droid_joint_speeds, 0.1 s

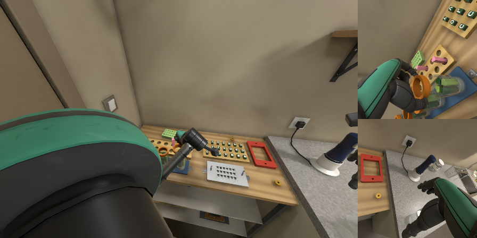R joints 83 36 -75 96 -126 81 -122, 562 -93 300, 0 0 -100, 100 0 0, 96, tips 15 -12 123, 21 106 124, 4 106 125, -13 107 122, -28 104 102. L joints -9 11 5 132 -31 -104 16, 318 388 148, -29 37 -88, -78 -63 0, 35, tips 15 -13 124, 16 -81 125, 6 -45 63, -10 -43 56, -22 -41 51. Torso joints 414. Base. Head 51 34. Camera 59 69 612, 52 64 -57, 78 -63 -1

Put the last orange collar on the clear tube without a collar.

[0.00, 0.00, 0.00, 0.01, 0.00, 0.01, 0.00, 0.00, 0.000, 0.000, 0.000, 0.000, 0.000, 0.000, 0.000, 0.000, 0.000, 0.000, 0.000, 0.000, 0.000, 0.000, 0.000, -0.05, -0.03, -0.04, 0.03, -0.04, 0.01, 0.03, 0.80, 0.000, 0.000, 0.000, 0.000, 0.000, 0.000, 0.000, 0.000, 0.000, 0.000, 0.000, 0.000, 0.000, 0.000, 0.000, -0.001, 0.000, 0.000, 0.00, 0.00, 0.00]
